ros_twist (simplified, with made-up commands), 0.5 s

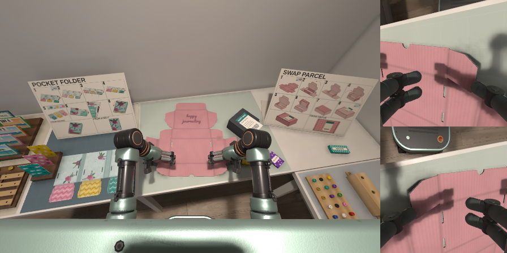R 386 -128 862, 1 39 -92, 0 92 39, 64, tips 0 -45 137, 12 36 137, -12 36 137. L 385 114 861, 0 -39 -92, -1 92 -39, 64, tips 0 45 137, 12 -37 137, -12 -36 136. Base. Head 0 56. Camera 122 0 1546, 56 0 -83, 0 -100 0

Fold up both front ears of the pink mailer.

right_twist: {linear: {x: 0.001, y: 0.069, z: 0.031}, angular: {x: 0.38, y: 0.00, z: 0.00}}
right_gripper: {position: 0.050}
right_thumb: {thumb_x: 0.000, thumb_y: 0.007, thumb_z: -0.001}
right_index: {index_x: 0.000, index_y: 0.000, index_z: 0.000}
right_middle: {middle_x: 0.000, middle_y: 0.000, middle_z: 0.000}
left_twist: {linear: {x: 0.002, y: -0.071, z: 0.033}, angular: {x: -0.38, y: 0.00, z: 0.00}}
left_gripper: {position: 0.049}
left_thumb: {thumb_x: 0.000, thumb_y: -0.008, thumb_z: -0.002}
left_index: {index_x: 0.000, index_y: 0.000, index_z: 0.000}
left_middle: {middle_x: 0.000, middle_y: 0.000, middle_z: 0.000}
cmd_vel: {linear: {x: 0.000, y: 0.000}, angular: {z: 0.000}}
head: {pan: 0.00, tilt: 0.00}
